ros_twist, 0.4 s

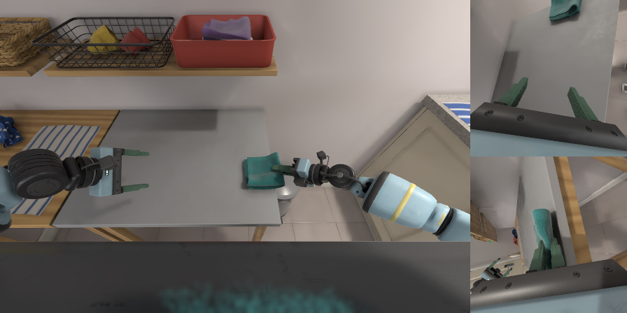R 498 -152 34, 45 77 -46, 1 -51 -86, 10. L 418 262 150, 52 -48 -71, -81 0 -58, 80. Base. Head 0 52. Camera 128 0 583, 62 0 -79, 0 -100 0

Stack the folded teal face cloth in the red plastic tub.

right_twist: {linear: {x: 0.005, y: 0.015, z: 0.067}, angular: {x: -0.19, y: -0.01, z: -0.01}}
right_gripper: {position: 0.005}
left_twist: {linear: {x: 0.000, y: 0.000, z: 0.000}, angular: {x: 0.00, y: 0.00, z: 0.00}}
left_gripper: {position: 0.080}
cmd_vel: {linear: {x: 0.000, y: 0.000}, angular: {z: 0.000}}
head: {pan: 0.00, tilt: 0.00}
